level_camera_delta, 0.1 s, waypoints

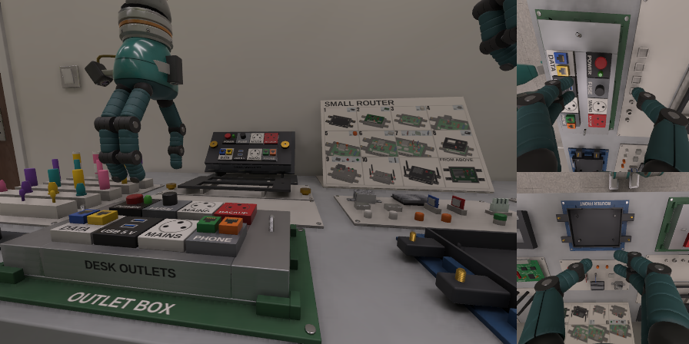R 264 -83 202, 0 100 0, -99 0 11, 30, tips 0 -24 146, 12 23 147, -12 23 147. L -140 32 285, 0 100 -1, 15 1 99, 85, tips 0 52 146, 12 -50 147, -12 -50 147. Base. Camera 134, 0 16 99, 100 0 0

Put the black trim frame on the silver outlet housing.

R499501500500500500501t500500500i500500500m500500500 L530500590500500500515t500507499i500492499m500493499 B500500500
